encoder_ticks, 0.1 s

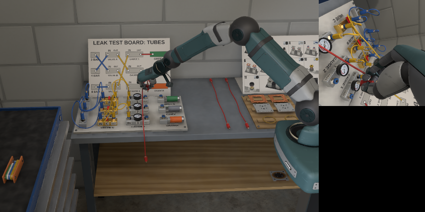R joints 43 48 80 4 -46, 581 -510 967, -8 -53 -85, 99 -14 0, 4, tips 15 37 124, 24 53 125, 6 58 125. Torso joints 661. Base. Camera 632 1034 1797, -6 -85 -52, -100 7 0
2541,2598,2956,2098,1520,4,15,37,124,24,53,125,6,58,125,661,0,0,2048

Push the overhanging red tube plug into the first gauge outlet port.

2567,2681,2845,2115,1514,0,16,50,120,23,47,123,6,51,122,661,0,0,2048
